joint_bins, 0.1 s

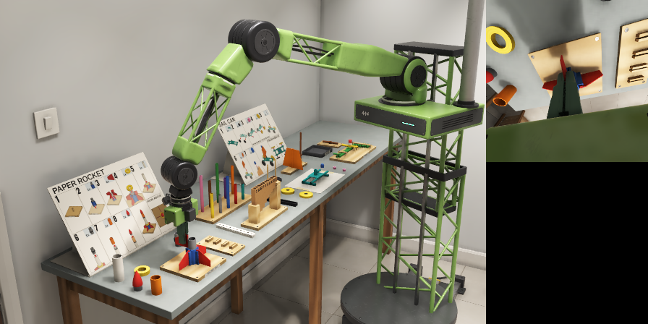R joints 2 71 77 0 31 -114, 1007 -39 66, 0 0 -100, -93 -38 0, 1. Torso joints 878. Base. Camera 1743 1394 874, -53 -78 -32, -82 57 -3

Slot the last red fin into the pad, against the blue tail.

128 129 128 128 128 128 0 128 128 128 128
